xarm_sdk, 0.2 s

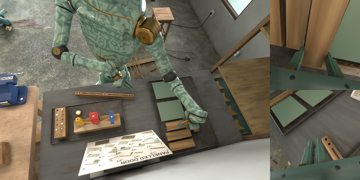R 204 256 92, -11 74 -66, 99 15 0, 6. L 233 693 73, -9 12 -99, -78 -63 -1, 50. Base. Camera 613 399 961, -42 -11 -90, -46 88 11
right.set_servo_cartesian([203.7, 256.2, 92.0, -179.9, -48.7, 98.3])
right.set_gripper_position(46)
left.set_servo_cartesian([232.6, 693.0, 72.8, -179.6, 8.5, -51.0])
left.set_gripper_position(383)
base.move(0.0, 0.0, 0.0)

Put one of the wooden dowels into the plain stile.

right.set_servo_cartesian([201.3, 264.6, 90.0, -179.9, -45.4, 97.4])
right.set_gripper_position(0)
left.set_servo_cartesian([232.8, 692.3, 73.6, -179.6, 8.4, -51.0])
left.set_gripper_position(305)
base.move(0.0, -0.2, 0.0)
